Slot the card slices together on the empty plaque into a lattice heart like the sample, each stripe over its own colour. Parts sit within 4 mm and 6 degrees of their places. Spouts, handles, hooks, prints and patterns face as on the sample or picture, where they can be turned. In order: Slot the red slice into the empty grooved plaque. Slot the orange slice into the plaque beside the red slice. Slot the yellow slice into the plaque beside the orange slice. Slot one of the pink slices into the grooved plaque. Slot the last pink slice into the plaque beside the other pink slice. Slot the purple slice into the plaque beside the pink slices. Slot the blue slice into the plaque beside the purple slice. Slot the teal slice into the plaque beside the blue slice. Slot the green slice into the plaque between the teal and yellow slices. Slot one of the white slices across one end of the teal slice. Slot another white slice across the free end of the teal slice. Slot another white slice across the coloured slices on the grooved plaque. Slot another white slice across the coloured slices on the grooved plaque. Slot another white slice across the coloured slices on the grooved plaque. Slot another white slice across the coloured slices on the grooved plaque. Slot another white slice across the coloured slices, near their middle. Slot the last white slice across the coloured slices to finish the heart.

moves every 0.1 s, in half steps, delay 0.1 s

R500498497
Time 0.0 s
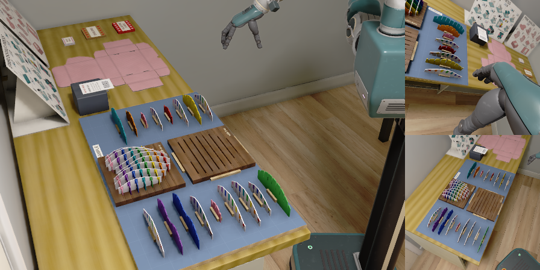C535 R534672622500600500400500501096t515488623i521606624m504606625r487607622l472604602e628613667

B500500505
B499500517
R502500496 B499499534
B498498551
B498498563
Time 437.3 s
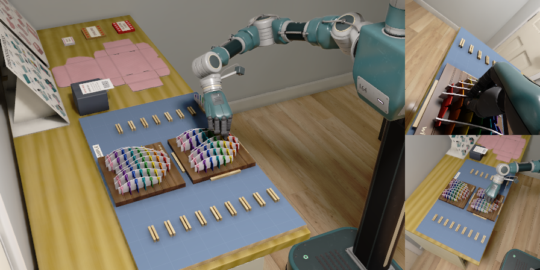C535 R517712547505599488529487405000t515539625i516553626m506544574r490540566l478539560e555666639

Rt502513494i503487494m500500497r500500497l501500497
Rt503518492i503486493
R503500500t502518493m500500497r500500497l501500497
Rm500500497r500500497l501501497
Rt501514495i499485493m500500497
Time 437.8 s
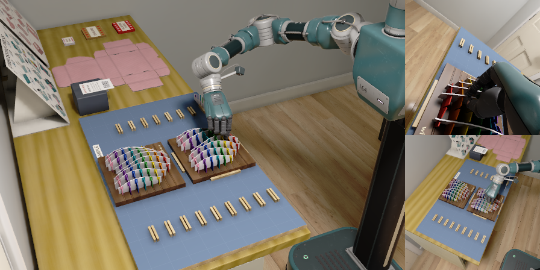C535 R517712547505599488529487405000t516541623i521552625m506544571r490540562l479539556e555666639

R503498497500502497500i499484493m500500497r500500497l500500498
R496500495501508492500m500500497r500500497l500500498
R493502495502510490500
R496502495505506496500t504514494i503485493m500500497r500501498l500501498
hold
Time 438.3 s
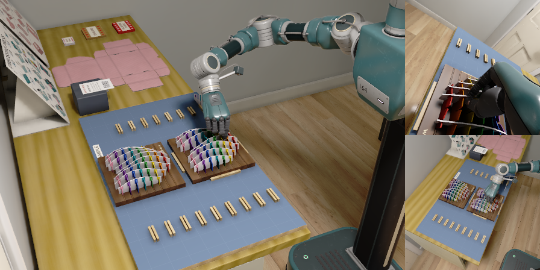C535 R517712547509599489524487404000t514541623i517552625m506544566r490540558l479540553e554666639

R505504496503500503500m500500497r500501498
hold
R506502501500500503500t502514495i500485493m500501498r499501499l500501499
R504502502496500501500
R503502503494500499500
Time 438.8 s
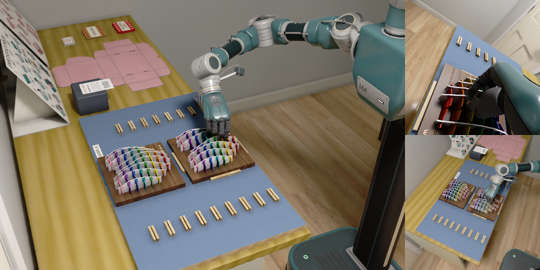C535 R517713547507599490524488404000t515541623i518552625m506544563r490542557l478541551e554666639

R500504503496500498500i502485494r500502499
R500504500
R500504497502500499500
R503504497504498499500t502513495i497483492
R505506496506498501500
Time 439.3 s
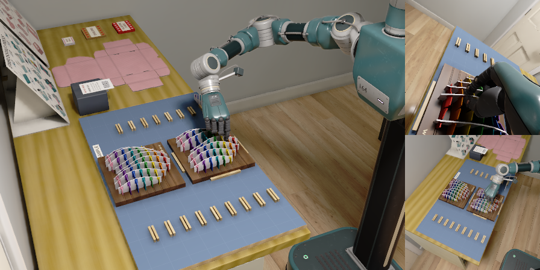C535 R516713547509599488524486404000t517541623i524551626m506545562r490543556l478541551e554666639

R506506498501500502500
R502500499500500500500
R500500497t504513495
hold
hold
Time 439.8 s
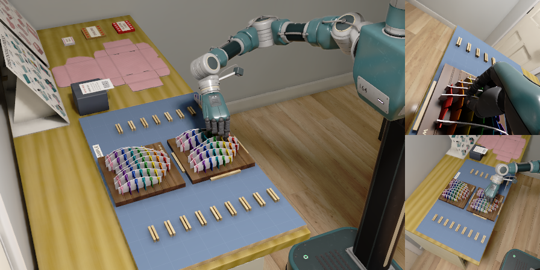C535 R516713547509599489524487404000t516541623i521552625m506545562r490543556l478541551e554666638

hold
hold
R503502497501500502500t503510496i498486494
R502502496t501503499i499496498
Rt501500500i501500500
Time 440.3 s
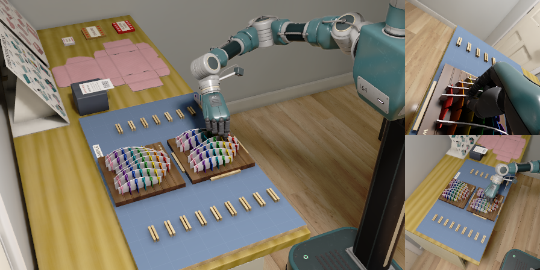C535 R517713547508599490524488404000t516540623i517552625m506545562r490543556l478541551e554666638

Rt501499500i504501500
Rt500499500i502502500
Rt500498500i501503500
hold
hold
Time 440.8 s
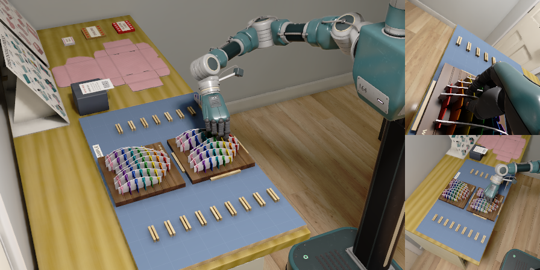C535 R516713547508599490524488404000t516537624i521555625m506545562r490543556l478541551e554667638

hold
hold
R503498500
R503494500
R504492499i499502500m500499504r500499502l500499502
Rt499499500i498503500m500498507r500498506l501498505
